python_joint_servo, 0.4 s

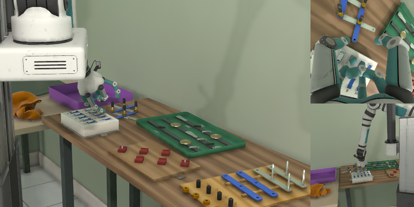R joints -86 58 106 87 -27 77, 215 525 77, 47 22 -85, 17 -97 -16, 52, tips 0 -60 147, 56 -18 146, -12 -17 93, -13 18 147, -21 -7 147. Torso joints 866. Camera 193 -1296 634, 11 95 -29, 99 -11 1
arm.servo_j([-1.493, 1.010, 1.856, 1.521, -0.473, 1.343])
arm.gripper.move(0.052)
arm.move_thumb(0.000, -0.060, 0.147)
arm.move_index(0.056, -0.018, 0.146)
arm.move_middle(-0.012, -0.017, 0.093)
arm.move_ring(-0.013, 0.018, 0.147)
arm.move_little(-0.021, -0.007, 0.147)
torso.move(0.866)

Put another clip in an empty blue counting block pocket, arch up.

arm.servo_j([-1.292, 1.004, 1.851, 1.523, -0.452, 1.260])
arm.move_index(0.057, -0.019, 0.147)
arm.move_middle(-0.012, -0.017, 0.094)
arm.move_little(-0.022, -0.007, 0.147)
